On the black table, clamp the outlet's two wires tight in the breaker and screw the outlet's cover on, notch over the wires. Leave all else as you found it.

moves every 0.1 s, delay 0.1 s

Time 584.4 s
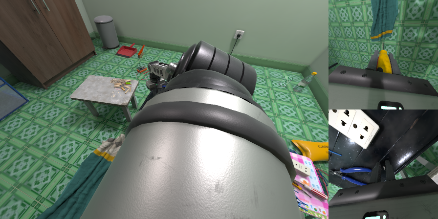C551 R487655408500600500417500445014e516572348 L397596208474596513579528446027e434571138 E428550

hold
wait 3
R500488500
R501476500500498499500
R505475497502491493500
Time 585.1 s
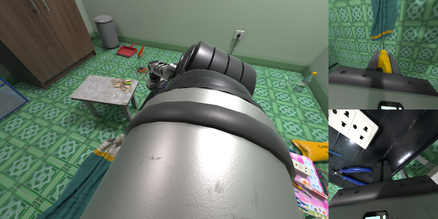C551 R487655408500600500416500446004e518572348 L397596208474596513579528446027e434571138 E428550

R508482494504483486500
R511490493504478482500
R512496493504477481500
R512500493505477481500
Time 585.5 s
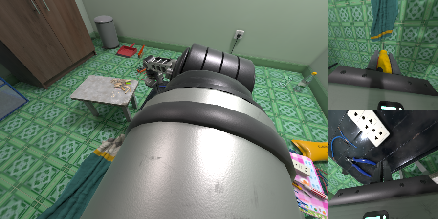C551 R491645406517598507432517428004e525568350 L397596208474596513579528446027e434571138 E428550

R511499493505477481500
R510499493505477481500
R510499494505477481500
R510498494505477481500
